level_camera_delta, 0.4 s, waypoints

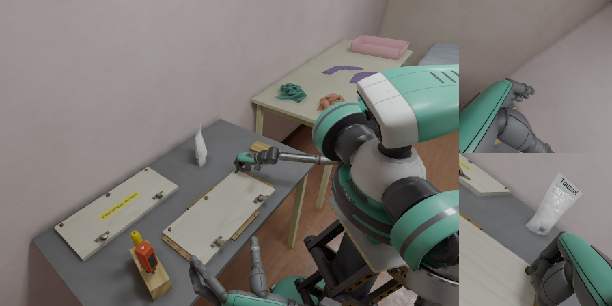R 16 935 1055, -35 93 11, -79 -36 50, 0, tips 21 44 81, 17 47 124, 6 44 74, -10 41 66, -22 39 60. L -20 463 295, -35 -8 93, 94 -1 35, 96, tips 15 12 123, 21 -106 124, 4 -106 125, -13 -107 122, -28 -104 102. Base. Camera 970, -2 61 79, 100 3 0

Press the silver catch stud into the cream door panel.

R469469464500485501500t500500500i500504501m500500500r500499501l500500500 L499500501500500500500 B500500500
